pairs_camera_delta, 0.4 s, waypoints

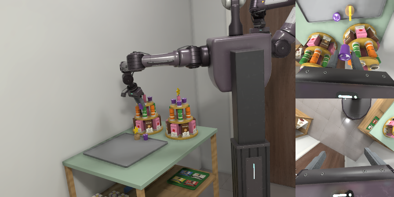R 696 -318 1897, 10 97 23, -99 10 1, 110. L -42 39 1990, 40 79 46, -64 -12 76, 34. Base. Camera 730, -10 -97 -23

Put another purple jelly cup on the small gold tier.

R: position x=+0 y=+0 z=+0 rotation rx=-0.1 ry=+0.0 rz=+0.0 | L: position x=+8 y=-55 z=+71 rotation rx=-0.4 ry=-6.5 rz=-1.7 grip=-4 | base forward=+0 left=+0 turn_left=+0.0
